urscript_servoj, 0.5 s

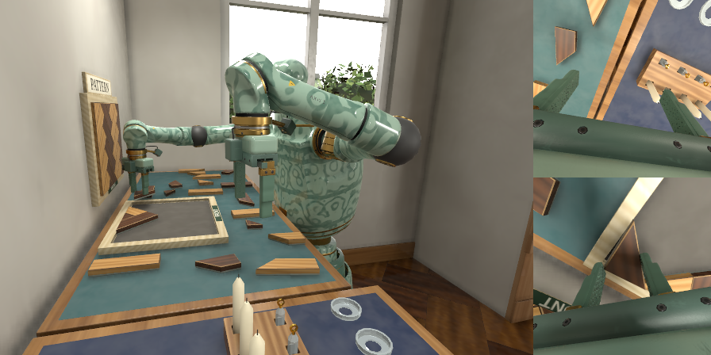R joints 96 27 -74 63 -142 119 135, 648 -213 72, 0 1 -100, -64 77 1, 48. L joints 120 73 -86 94 152 -142 78, 482 456 213, -1 0 -100, 0 100 0, 110. Torso joints 211. Base. Camera 685 936 378, -42 -88 -23, -90 43 3
servoj([1.6675, 0.4633, -1.2995, 1.1080, -2.4842, 2.0808, 2.3605]) # right
rq_move(143) # right
servoj([2.1026, 1.2698, -1.4990, 1.6386, 2.6516, -2.4797, 1.3622]) # left
rq_move(0) # left
set_torso([0.211])
set_base([0.000, 0.000, 0.0000])

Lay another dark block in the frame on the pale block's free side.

servoj([1.6572, 0.4285, -1.2923, 1.0529, -2.4919, 2.0519, 2.4237]) # right
rq_move(166) # right
servoj([2.1043, 1.2702, -1.4994, 1.6385, 2.6539, -2.4809, 1.3634]) # left
set_base([0.000, 0.000, -0.0002])
